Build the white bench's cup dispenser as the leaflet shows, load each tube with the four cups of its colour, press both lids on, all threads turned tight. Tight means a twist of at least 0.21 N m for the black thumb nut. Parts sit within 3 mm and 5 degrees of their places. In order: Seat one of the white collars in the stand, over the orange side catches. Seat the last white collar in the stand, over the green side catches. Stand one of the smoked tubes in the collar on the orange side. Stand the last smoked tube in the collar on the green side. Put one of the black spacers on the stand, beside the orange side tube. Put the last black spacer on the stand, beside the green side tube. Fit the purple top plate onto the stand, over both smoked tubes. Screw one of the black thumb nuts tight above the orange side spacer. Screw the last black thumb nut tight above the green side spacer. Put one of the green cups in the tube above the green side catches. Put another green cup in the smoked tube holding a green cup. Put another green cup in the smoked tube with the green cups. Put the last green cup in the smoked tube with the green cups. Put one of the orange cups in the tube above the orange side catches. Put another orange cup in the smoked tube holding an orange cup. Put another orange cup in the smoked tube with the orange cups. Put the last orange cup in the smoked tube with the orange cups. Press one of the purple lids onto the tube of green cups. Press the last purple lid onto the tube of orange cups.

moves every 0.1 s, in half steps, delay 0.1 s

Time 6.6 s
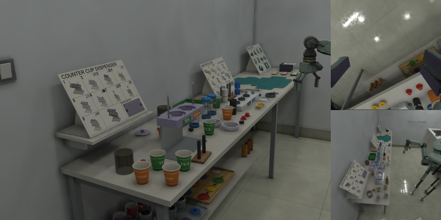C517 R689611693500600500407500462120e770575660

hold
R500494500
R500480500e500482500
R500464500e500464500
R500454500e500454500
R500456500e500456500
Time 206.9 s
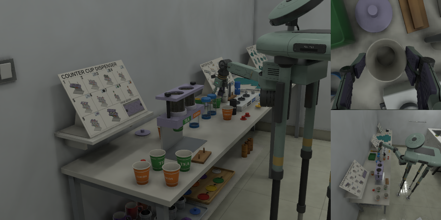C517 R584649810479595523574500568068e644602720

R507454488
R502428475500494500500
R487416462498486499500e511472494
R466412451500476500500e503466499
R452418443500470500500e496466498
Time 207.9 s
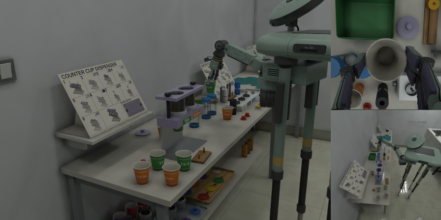C517 R571616791474595517550499586068e645587718

R444420436498466499500
R446424432500468500500
R447430428500468500500
R448434422498470499500
R448436416498470499500
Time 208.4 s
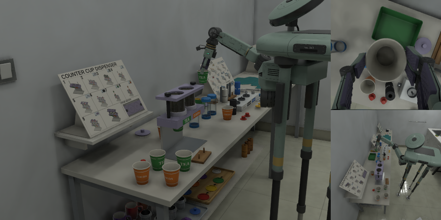C517 R557596774469595508522499597068e637577718

R452444413500472500500
R457450411499474502500
R456456406497476501500
R456460402498478499500
R460468399500480500500
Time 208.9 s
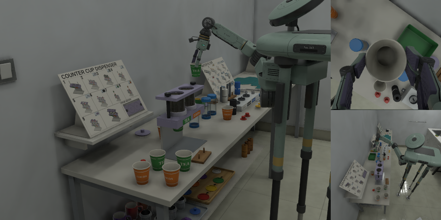C517 R543579749469595499495499600068e631570716

R463472396500480500500
R466478393497482501500
R466484393497484501500e478494500
R468488389498486499500e474494500
R470492390498486499500
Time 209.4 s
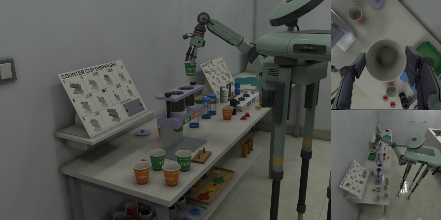C517 R534572721469595494478499597068e626566715

R472494391500486500500
R472494391499486502500
R472494391497486501500
R472496391498488499500
R470496388498486499500
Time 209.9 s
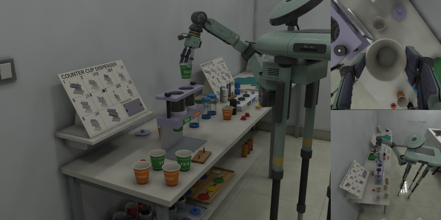C517 R526570692470595490466499594068e618563713

R470498388500486500500
R472498389499486502500
R472500389497484501500
R472500389497484501500e421506481
R473502392500484500500e416510478
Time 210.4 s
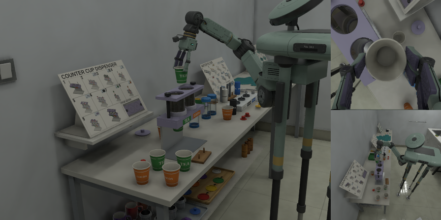C517 R519570662472595486454499589068e605557708

R472506389500482500500
R473508393500482500500e426498465
R477518404497484501500e423518471
R480534423497488501500e441524480
R490554457e470528499
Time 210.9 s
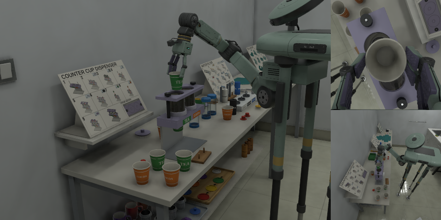C517 R512572634475595482441499581068e584558700

R497566486
R499560502
R499544502
R500522500500498500500
hold
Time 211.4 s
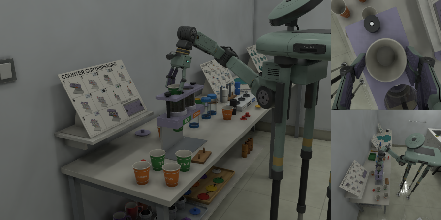C517 R510586628475595481439499579068e580565702

hold
hold
R501500503
R503500503
hold
hold
